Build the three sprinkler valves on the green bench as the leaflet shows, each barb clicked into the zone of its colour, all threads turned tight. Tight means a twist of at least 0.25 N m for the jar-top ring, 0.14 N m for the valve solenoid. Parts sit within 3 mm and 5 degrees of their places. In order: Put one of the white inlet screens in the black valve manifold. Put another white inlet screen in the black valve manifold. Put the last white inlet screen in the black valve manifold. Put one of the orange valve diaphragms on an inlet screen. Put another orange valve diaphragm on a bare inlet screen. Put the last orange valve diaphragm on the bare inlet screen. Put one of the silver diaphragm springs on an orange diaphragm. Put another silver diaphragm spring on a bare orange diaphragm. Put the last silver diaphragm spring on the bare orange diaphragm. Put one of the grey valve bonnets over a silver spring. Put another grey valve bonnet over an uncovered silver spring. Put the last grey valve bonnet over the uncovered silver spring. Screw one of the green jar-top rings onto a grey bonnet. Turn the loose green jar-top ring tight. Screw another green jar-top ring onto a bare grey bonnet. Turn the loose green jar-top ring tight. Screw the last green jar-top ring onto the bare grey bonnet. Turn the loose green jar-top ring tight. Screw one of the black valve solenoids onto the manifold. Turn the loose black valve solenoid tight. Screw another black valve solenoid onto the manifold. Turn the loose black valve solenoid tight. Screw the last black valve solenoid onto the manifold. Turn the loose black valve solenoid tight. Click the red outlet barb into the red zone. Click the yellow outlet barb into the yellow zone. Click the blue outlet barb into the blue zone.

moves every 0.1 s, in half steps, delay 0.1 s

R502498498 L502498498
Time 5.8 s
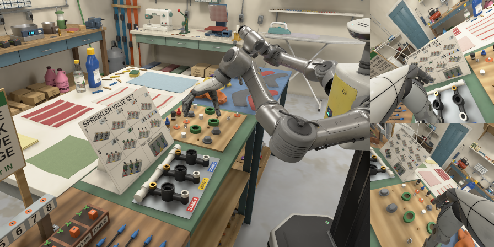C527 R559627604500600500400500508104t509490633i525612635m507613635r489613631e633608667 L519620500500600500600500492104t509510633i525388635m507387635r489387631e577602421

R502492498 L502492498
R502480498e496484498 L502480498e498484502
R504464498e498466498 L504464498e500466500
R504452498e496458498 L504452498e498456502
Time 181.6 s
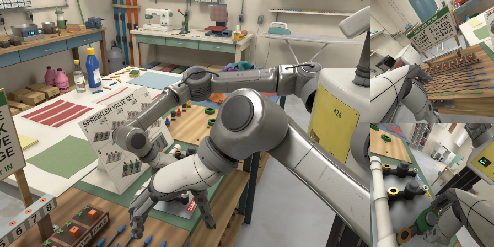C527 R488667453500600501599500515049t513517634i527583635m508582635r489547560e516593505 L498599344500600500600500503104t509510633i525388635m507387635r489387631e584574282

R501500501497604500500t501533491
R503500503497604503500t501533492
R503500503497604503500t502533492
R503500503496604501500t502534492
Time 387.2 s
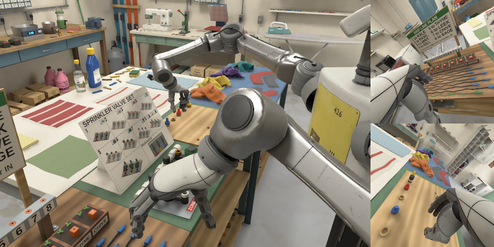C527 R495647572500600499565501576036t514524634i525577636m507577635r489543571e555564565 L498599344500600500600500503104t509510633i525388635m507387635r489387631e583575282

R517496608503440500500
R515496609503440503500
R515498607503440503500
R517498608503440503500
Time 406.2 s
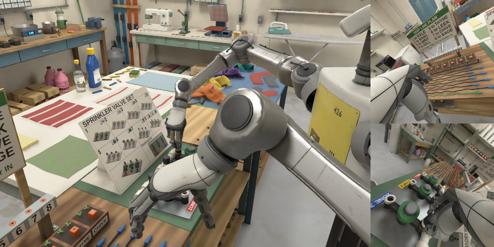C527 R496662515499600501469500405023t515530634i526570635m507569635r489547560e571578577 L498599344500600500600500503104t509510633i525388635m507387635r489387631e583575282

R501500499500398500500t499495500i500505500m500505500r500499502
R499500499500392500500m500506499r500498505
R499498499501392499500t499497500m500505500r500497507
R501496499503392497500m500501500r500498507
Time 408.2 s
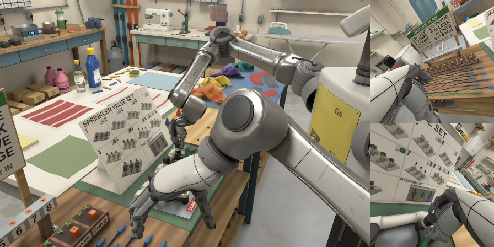C527 R496662514501600501445500584032t515526634i526575635m507575635r489544571e543566555 L498599344500600500600500503104t509510633i525388635m507387635r489387631e583575282

R501496501499392501500i500496500m500495500
R503496500499394501500t501504500i500496500m500495500
R504496502497426503500i500496500m500495500e556484533
R504496502497468503500t500499500i500496500m500501500
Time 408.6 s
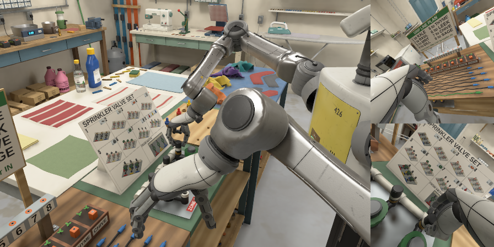C527 R496662514501600502402500521022t515531634i526570635m507569635r489544571e559561567 L498599344500600500600500503104t509510633i525388635m507387635r489387631e583575282

R501498499t500505499i499497499m500497499
Rt501516495i498492497m500492496r500500497
Rt502523492i498489496m499489495
Rt501519494i499491497m499491496r500500497
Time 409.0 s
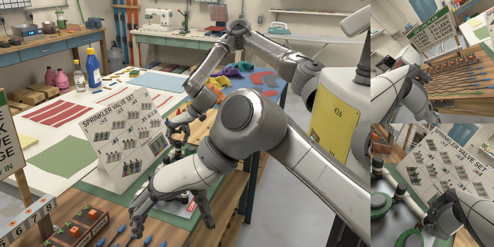C527 R496662515500600501401500513019t516533634i526569635m507568635r489544569e562560569 L498599344500600500600500503104t509510633i525388635m507387635r489387631e583575282

R501496499497514500500t501519494i498490497r500500497
R501496499499554499500t501519494i498490497m500491497r500500497
R501498499500590500500t501522493i498489497m500490497r500500497
R500498497501606501500t502524491i498487496m500489496r500501497e417522444
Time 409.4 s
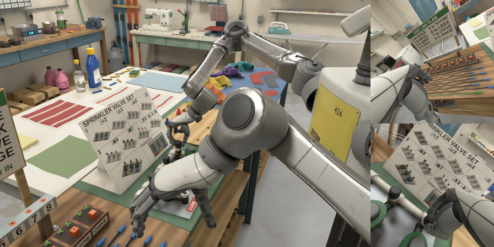C527 R496662515501600500408501540018t516533634i526569635m506567635r489544566e559561567 L498599344500600500600500503104t509510633i525388635m507387635r489387631e583575282

R500498497503608500500t502526490i498487496m500489495r500501497
R501498499501608499500t502526490r500501497
R501498499501608499500t502526490e438530443
R500498500501608499500t502526490r500501498
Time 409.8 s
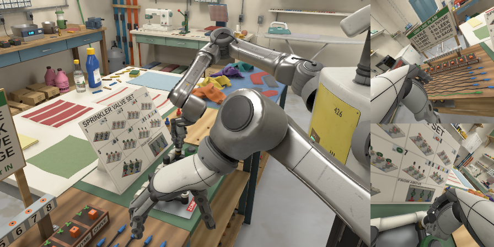C527 R496662514500600499466501594018t516533634i526568635m506567635r489545562e543567556 L498599344500600500600500503104t509510633i525388635m507387635r489387631e583575282

R500498500501608499500t502526490
R501498501500608500500t501526490r500502499
R501498501500608500500t501526490
R503498503500608500500t501526490
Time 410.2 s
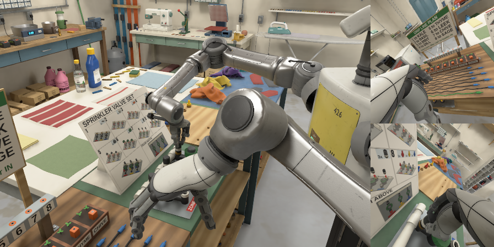C527 R496662514500600500546500589018t516533634i526568635m506567635r489546560e535574548 L498599344500600500600500503104t509510633i525388635m507387635r489387631e583575282

R503498503500608500500t501526490
R503498503500608500500t501526490e505530509
R503498503500608500500t501526490
R504498504499608501500t501526490
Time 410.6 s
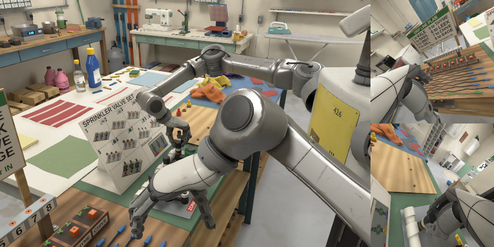C527 R496663514500600500596500527018t516533634i526568635m507567635r489547560e535582548 L498599344500600500600500503104t509510633i525388635m507387635r489387631e583575282

R506498503499608501500t501526490
R506498503499608501500t501526490
R506498503499608501500t501526490
R506498503497608500500t501527490e562502557
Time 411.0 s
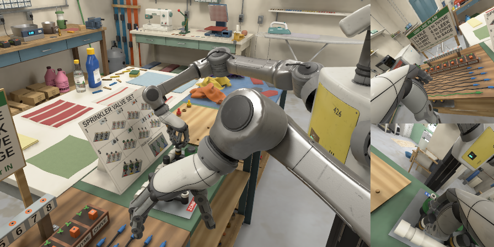C527 R496663514499600501586501448018t516533634i526568635m506566634r489547560e542587557 L498599344500600500600500503104t509510633i525388635m507387635r489387631e584574282

R506498503497608500500t501527490m500490496
R507498502499608501500t501527490
R507498502499608501500t501527490
R507498502499608501500t501527490
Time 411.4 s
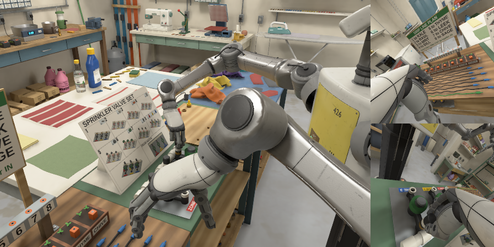C527 R496663514500600501521501402018t516533634i526568635m507567635r489547560e558585570 L498599344500600500600500503104t509510633i525388635m507387635r489387631e583575282

R506498500497596500500t500518494i498492497m500493497
R507498499497556500500t500504499i500498499m500498499
R507498499499518501500t500499500i500501500m500501500
hold
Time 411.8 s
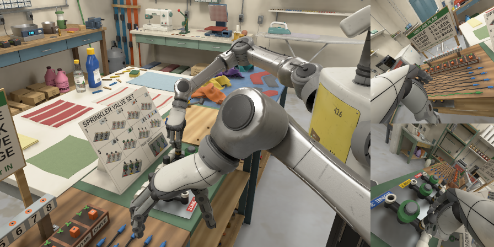C527 R496663515500600500466500406020t516532634i526568635m507567635r489547560e570580577 L498599344500600500600500503104t509510633i525388635m507387635r489387631e583575282

R504498499500486500500t500499500i500501500m500501500
R504498499500446500500i500501500e461518482
R504498499500410500500t500497500i500504500m500503500
R500498500500396500500t499495500i500505500m500506500r500498504
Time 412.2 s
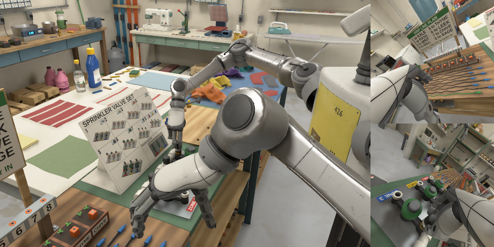C527 R496662514499600500503500400024t515530634i526571635m507570635r489547560e564583574 L498599344500600500600500503104t509510633i525388635m507387635r489387631e583574282

R500500500501392499500t499495500m500507500r500497507
R500498497501392499500t500498500m500504500r500497507
R501498499501392499500r500499506
R501496499503392500500m500499500r500500504
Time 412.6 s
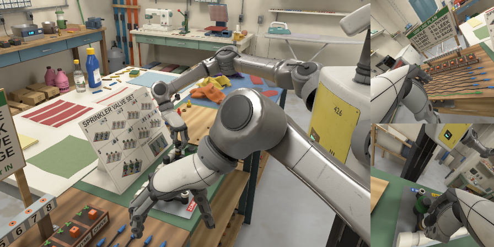C527 R496663514499600498568499427033t515526634i526575635m507576635r489544567e552587565 L498599344500600500600500503104t509510633i525388635m507387635r489387631e583574282

R501496499504392499500i499500500r500500503e432492434
R501496499504392499500
R501498499503392500500
R501498499503392500500r500500501
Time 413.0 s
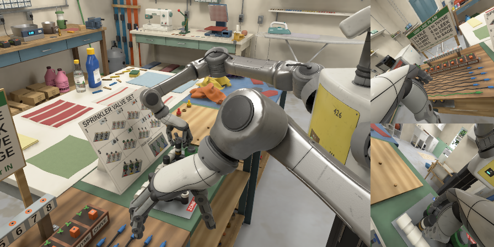C527 R496663514500600498600500500032t515526634i525575635m507575635r489544571e539586553 L498599344500600500600500503104t509510633i525388635m507387635r489387631e583575282

R501498501504394502500e471468464
R500496500504394502500
R501496499503392500500
R503498500501392501500
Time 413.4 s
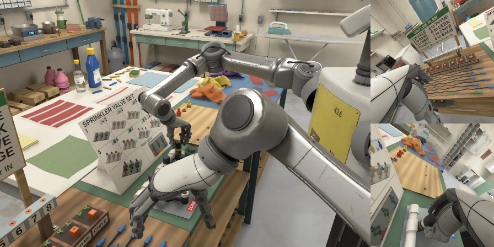C527 R496663514501600499560500580032t515526634i525575635m507575635r489544572e534577547 L498599344500600500600500503104t509510633i525388635m507387635r489387631e583575282

R501498501501392501500
R501498501501392501500
R501498501501394501500
R503498500501394501500e537460534
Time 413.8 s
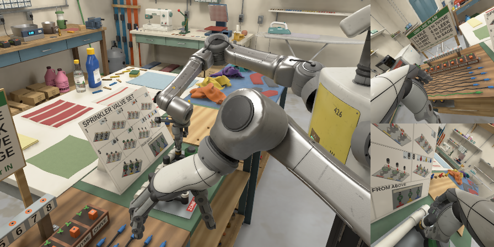C527 R496663514501600500493500600032t515526634i525575635m507575635r489544572e537572550 L498599344500600500600500503104t509510633i525388635m507387635r489387631e583575282

R503498500499392501500t500502500i500499500m500498500
R503496500499392501500t501504500i500496500m500495500
R504496502499392501500
R504498502499392501500t501504500i500496500m500495500
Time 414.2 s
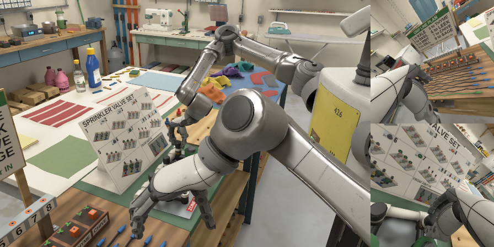C527 R496663514501600501422500563027t515529634i525572635m507572635r489544572e548565560 L498599344500600500600500503104t509510633i525388635m507387635r489387631e583575282

R504498502499406501500i500496500m500495500
R504496502497446503500t500503500i500496500m500498500
Rt500503500i500501500m500501500
Rt500505499i500497499m500497499r500500499
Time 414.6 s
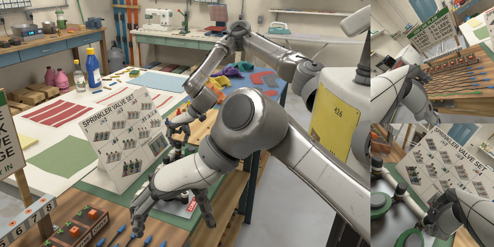C527 R496663515500600501401500513022t515531634i526570636m506569636r489544572e562562569 L498599344500600500600500503104t509510633i525388635m507387635r489387631e583575282

R501498499t501515495i499492497m500491496r500500497
R501498499500514500500t502526491i498485496m500485494e483498491
R501498499500552500500t504533486i497482494m499482492r500500497
R501498499500588500500t503533486r500500497e431514456
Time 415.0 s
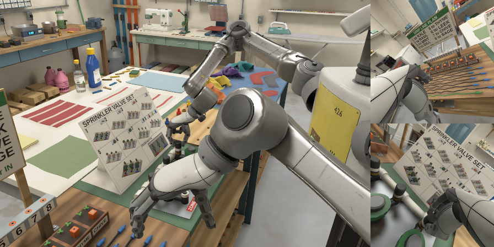C527 R496663515500600501403500523019t516533634i526569635m507568635r489544569e562561569 L498599344500600500600500503104t509510633i525388635m507387635r489387631e583575282

R501498499500602500500t504534486i497483494m499482492r500500497
R501498499501604499500t504533486i498482494r500500497
R501498499501604499500t504534485m500483492r500500497
R501498499503604500500t504534485i498483494r500501497
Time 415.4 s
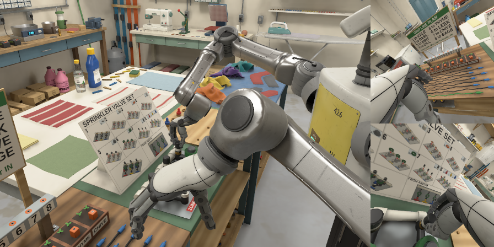C527 R496663514501600499445501584018t516533634i526568635m507567635r489544565e547566559 L498599344500600500600500503104t509510633i525388635m507387635r489387631e583575282

R501498499501604499500t504534485r500501497e448530450
R500498500500604500500t504534485
R501498501500604500500t504534485r500501498
R501498501501604499500t504534485
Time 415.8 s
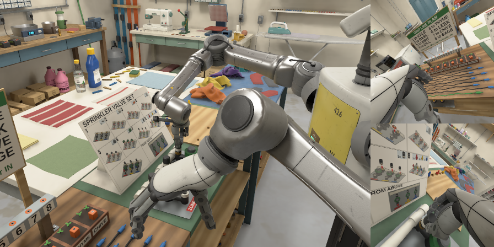C527 R496663514500600499521501598017t516533634i527568635m507567635r489545562e537572550 L498599344500600500600500503104t509510633i525388635m507387635r489387631e583575282

R501498501501604499500t504534485r500501499
R501498501500604500500t504534485r499501499
R503498503499604501500t504534485
R503498503499604501500t504534485e509528516
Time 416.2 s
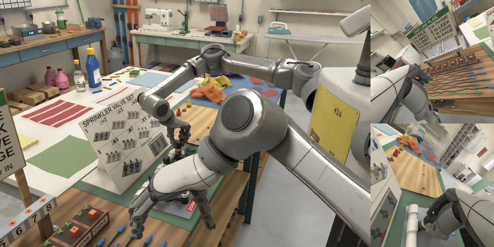C527 R496663514500600500584500554017t516533634i527568635m507567635r489546560e534581548 L498599344500600500600500503104t509510633i525388635m507387635r489387631e583575282

R503498503500604500500t504534485
R504498502500604500500t504534485
R506498503499604501500t504534485
R506498503497604500500t504534485m499484493
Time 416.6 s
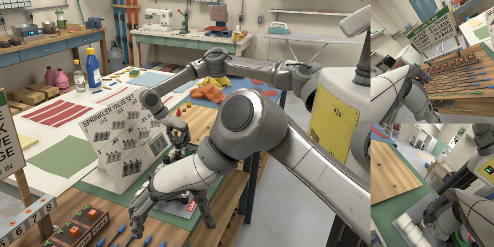C527 R496663514500600500598500479017t516533634i527567635m507567635r488546560e538586553 L498599344500600500600500503104t509510633i525388635m507387635r489387631e583575282

R506498503497604500500t504534485
R506498503499600501500t504535485
R504498502499586501500t504535485e557492545
R506498500497570500500t504535485
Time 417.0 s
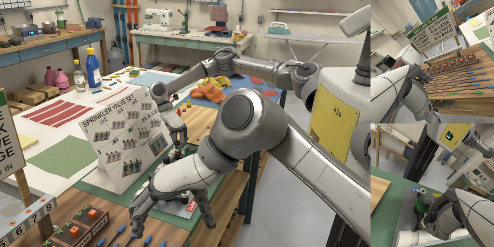C527 R496663514499600501557501418017t516533634i527567635m506566635r488546560e550588564 L498599344500600500600500503104t509510633i525388635m507387635r489387631e584575282

R506498500497560500500t504534485
R506498500499548501500t504535485
R506498500500528500500t504535485
Rt504534485
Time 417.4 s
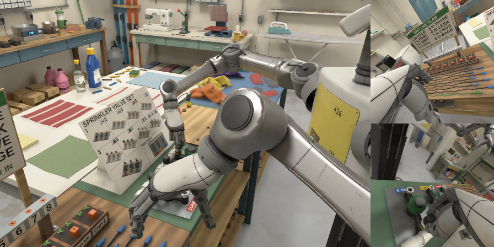C527 R496663514499600500521500402017t516533634i527567635m506566635r488546560e560585571 L498599344500600500600500503104t509510633i525388635m507387635r489387631e583575282

Rt504535485
Rt504534485
R507498499499506501500t504534485
R508498500500518500500t504534485
R508498500500530500500t504535485
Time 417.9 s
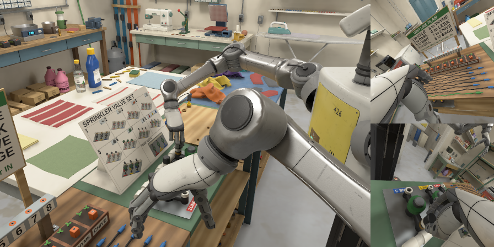C527 R495663514499600500519500402017t516533634i527567635m506566635r488546560e561585572 L498599344500600500600500503104t509510633i525388635m507387635r489387631e583574282

R507498499500534500500t504535485
R506498500499530499500t504535485
R504498499499518499500t504535484
R504498499500508500500t504534485m499482492
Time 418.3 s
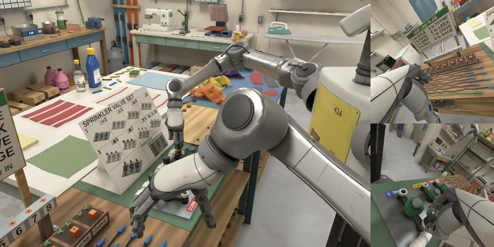C527 R496663515500600500497500400017t516534634i527566635m506568635r488546560e565584574 L498599344500600500600500503104t509510633i525388635m507387635r489387631e583575282

Rt504534485
Rt504534485
R501498499t503523492i497491497m500488495
Rt501506498i499498499m501497499
Rt500499500i500501500m501500500
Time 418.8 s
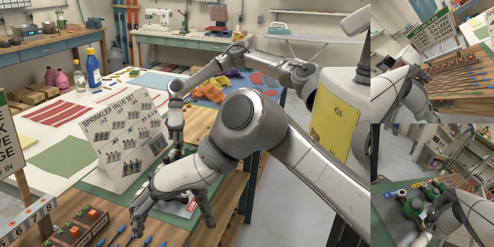C527 R496663515500600500496500400017t516533634i527566635m505568635r488546560e566583575 L498599344500600500600500503104t509510633i525388635m507387635r489387631e583575282

Rm500501500
Ri500501500
Rt500500499i500501500m500501500
Rt500498500i500504500m500504500
Rt499494500i500508500m500507500r500498504
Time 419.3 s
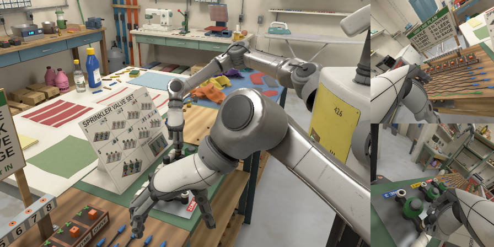C527 R496663514500600500495500400022t515530634i527568635m506570636r488546560e566583575 L498599344500600500600500503104t509510633i525388635m507387635r489387631e583575282

Ri499508500m500505499r500499506
Rt499497500i499504500r501499506
R503492500i499501500m501500500r501499506
R503474500t500501500r501499505
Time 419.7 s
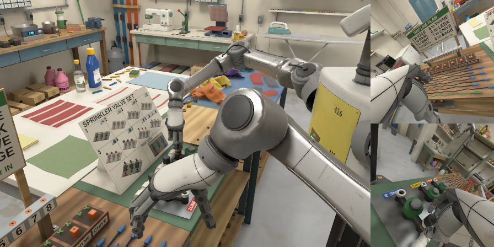C527 R496663514500600500495500400034t514525634i527575635m506575635r489545566e566583575 L498599344500600500600500503104t509510633i525388635m507387635r489387631e583575282

R503458500r500499504
R503452500i499500500
R501458499
R501476499
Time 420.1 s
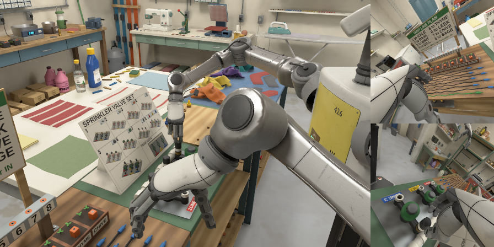C527 R496654515500600500495500400033t515526634i526575635m507575635r489544571e567580575 L498599344500600500600500503104t509510633i525388635m506387635r489387631e583575282

hold
hold
hold
hold
hold
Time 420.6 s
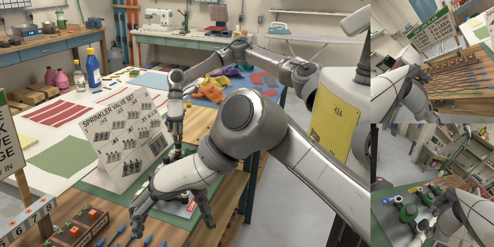C527 R496653515500600500495500400033t515526634i525575635m507575635r489544571e568579575 L498599344500600500600500503104t509510633i525388635m507387635r489387631e583575282

R503498497
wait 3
Rt500498501i500503502m500498499
Rt498489502i498513503m499486490
Rt496476502i496526502m499477473
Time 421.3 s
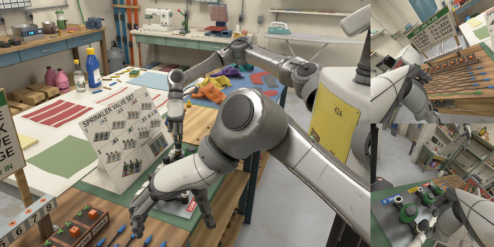C527 R496653514500600500495500400034t514525634i525578636m507574635r489544571e567579575 L498599344500600500600500503104t509510633i525388635m507387635r489387631e583575282

Rt495470499i493529498m500475454
Rt496475497i494523496m502487457
Ri495512497m501497477
Rm500498493
